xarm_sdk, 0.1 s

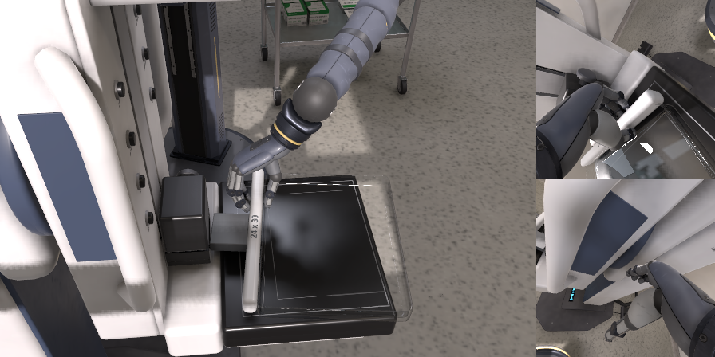R 436 71 311, 0 0 -100, 100 0 0, 96, tips 15 -12 123, 21 106 124, 4 106 125, -13 107 122, -28 104 102. L 505 386 38, 30 10 -95, -22 97 3, 20, tips 12 -25 124, 26 -59 125, 5 -59 124, -12 -59 121, -28 -59 109. Camera 1144 590 723, -70 -20 -68, -27 96 0
right.set_servo_cartesian([435.8, 70.6, 311.2, -180.0, 0.1, 90.0])
right.set_gripper_position(850)
right.move_thumb(14.9, -12.0, 123.1)
right.move_index(21.1, 105.6, 124.2)
right.move_middle(3.9, 106.3, 125.3)
right.move_ring(-12.6, 106.7, 121.6)
right.move_little(-28.2, 104.3, 102.2)
left.set_servo_cartesian([505.5, 386.1, 38.0, 178.2, 18.2, -167.6])
left.set_gripper_position(175)
left.move_thumb(12.4, -24.6, 123.9)
left.move_index(26.4, -59.4, 124.8)
left.move_middle(4.6, -59.5, 124.1)
left.move_ring(-11.7, -59.2, 121.2)
left.move_little(-27.6, -58.7, 109.2)

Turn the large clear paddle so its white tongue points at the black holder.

right.set_servo_cartesian([435.7, 70.0, 311.2, -180.0, 0.0, 90.0])
left.set_servo_cartesian([506.7, 384.3, 40.5, 178.7, 18.6, -167.3])
left.set_gripper_position(38)
left.move_thumb(15.2, -70.1, 103.1)
left.move_index(20.4, -39.1, 115.2)
left.move_middle(4.8, -50.1, 119.5)
left.move_ring(-11.4, -53.2, 118.8)
left.move_little(-27.5, -58.6, 109.2)
